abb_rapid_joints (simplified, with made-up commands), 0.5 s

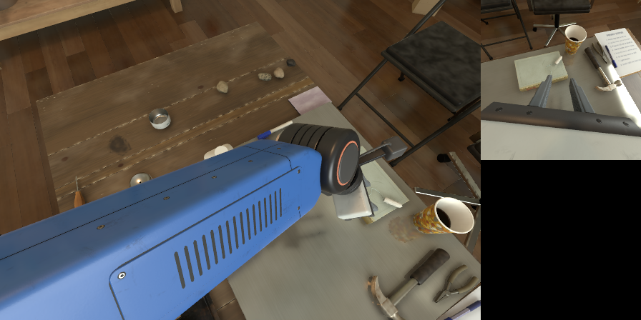R joints -53 33 82 144 -37 58, 925 633 162, 60 21 -77, 32 -95 -1, 43. Camera 702 411 652, -12 42 -90, 96 28 0
MoveAbsJ [-52.8,32.8,81.7,143.8,-36.6,58.1], v10, fine, tool0;
g_MoveTo 43.3;

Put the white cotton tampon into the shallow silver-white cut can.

MoveAbsJ [-51.0,49.5,55.4,149.2,-55.5,61.4], v300, fine, tool0;
